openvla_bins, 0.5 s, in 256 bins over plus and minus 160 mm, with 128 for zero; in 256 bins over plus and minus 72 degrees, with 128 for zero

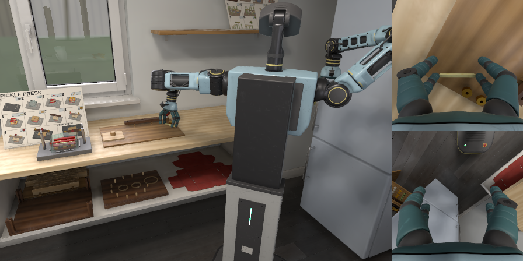R 617 -172 1316, -1 93 38, -92 -15 35, 112, tips 19 -66 131, 19 66 131, -19 66 131, -19 -66 131. L -164 -42 1653, -14 97 20, -82 -23 52, 71, tips 18 44 131, 19 -44 131, -19 -45 131, -19 45 131. Base. Camera 656, 1 -92 -38

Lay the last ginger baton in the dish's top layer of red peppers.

128 128 128 128 128 128 255 128 128 128 128 128 128 128 128 128 128 128 128 111 72 103 128 96 115 164 128 128 128 128 128 128 128 128 128 128 127 128 128 128 128
